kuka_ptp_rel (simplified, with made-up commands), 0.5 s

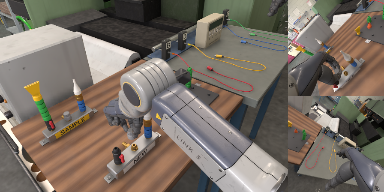R joints -55 81 52 106 -64 -101 -36, 494 -131 1160, 0 0 -100, 100 0 0, 96, tips 15 -12 123, 21 106 124, 4 106 125, -13 107 122, -28 104 102. L joints 79 64 -66 81 65 -70 -8, 516 482 990, 0 -1 -100, -100 0 0, 13, tips 14 -30 124, 23 -56 125, 6 -60 125, -10 -43 56, -22 -42 51. Torso joints 619. Base. Camera 181 642 1369, 68 -42 -60, -56 -83 -5

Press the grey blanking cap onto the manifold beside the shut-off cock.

L: PTP_REL {A1 0.22, A2 -2.19, A3 -1.14, A4 -0.73, A5 -1.36, A6 1.98, A7 -1.05}
L: GRIP(0.0)
